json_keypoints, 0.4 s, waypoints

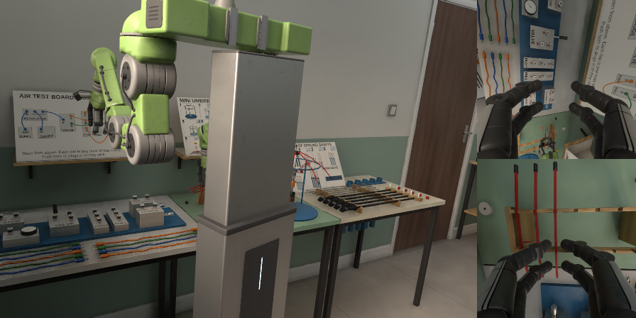R 520 -397 130, 5 -11 -99, -97 25 -8, 12, tips 18 -14 147, 18 14 146, -18 15 147, -18 -14 147. L 554 114 420, 37 -7 -93, 91 -16 37, 40, tips 18 28 147, 18 -28 146, -18 -28 147, -18 28 146. Base. Camera -749 704 639, 68 -70 -22, -70 -71 7
{"right": {"points": [514.0, -383.4, 248.8, 536.0, -401.1, 131.0, 505.0, -393.2, 128.4], "thumb": [18.4, -14.2, 146.6], "index": [18.4, 13.9, 146.4], "middle": [-18.4, 14.5, 146.8], "ring": [-18.4, -14.3, 146.7]}, "left": {"points": [510.3, 121.8, 531.4, 581.9, 109.0, 431.3, 527.1, 118.8, 408.9], "thumb": [18.2, 28.1, 146.6], "index": [18.4, -27.8, 146.3], "middle": [-18.4, -27.7, 146.6], "ring": [-18.4, 27.8, 146.3]}, "base": [0.0, 0.0, 0.000]}

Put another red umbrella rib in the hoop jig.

{"right": {"points": [514.5, -385.9, 231.6, 537.7, -403.2, 114.0, 506.7, -395.3, 111.1], "index": [18.4, 14.0, 146.3], "middle": [-18.4, 14.6, 146.8], "ring": [-18.4, -14.7, 147.0]}, "left": {"points": [510.6, 121.8, 531.3, 582.1, 109.0, 431.2, 527.3, 118.8, 408.8], "thumb": [18.2, 27.9, 146.5], "index": [18.4, -27.9, 146.3], "middle": [-18.4, -27.9, 146.6], "ring": [-18.4, 27.9, 146.2]}, "base": [-0.2, -0.2, 0.000]}
